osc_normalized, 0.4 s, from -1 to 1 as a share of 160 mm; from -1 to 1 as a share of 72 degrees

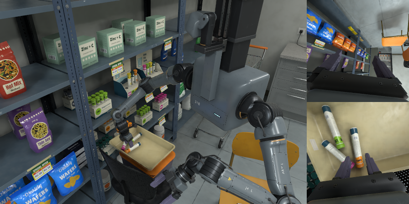R 273 -518 746, -24 -5 -97, -19 98 0, 44. L 473 136 1061, 73 -22 -64, 29 96 0, 94. Base. Camera 810 611 1860, -47 -71 -52, -83 55 0

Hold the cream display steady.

[0.002, -0.001, -0.197, 0.000, 0.000, 0.000, 0.06, 0.000, 0.000, 0.000, 0.000, 0.000, 0.000, -1.00, 0.000, 0.000, 0.000]
